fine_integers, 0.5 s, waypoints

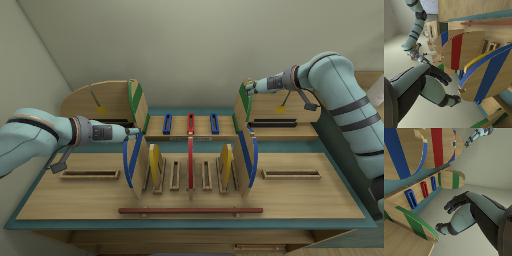R 596 -214 316, 71 -2 -71, 0 100 -3, 36, tips 13 15 104, 18 64 105, 4 63 106. L 437 188 288, 71 0 -71, -1 100 -1, 36, tips 13 -15 105, 17 -63 105, 4 -64 106. Base. Head 0 42. Camera 121 1 650, 68 0 -73, 0 -100 0
59617,-21446,31613,-106,23540,-365,3583,1271,1497,10435,1823,6359,10506,391,6321,10567,43703,18778,28751,-117,23554,-79,3647,1269,-1454,10476,1723,-6349,10538,387,-6373,10567,0,0,0,24,7346

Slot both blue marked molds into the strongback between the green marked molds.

43978,-17867,28690,-84,23511,3,3606,1283,1504,10436,1823,6361,10503,394,6341,10572,43707,18764,28764,-120,23554,-69,3671,1290,-1472,10471,1650,-6331,10533,464,-6355,10560,-8,-7,2,31,7345
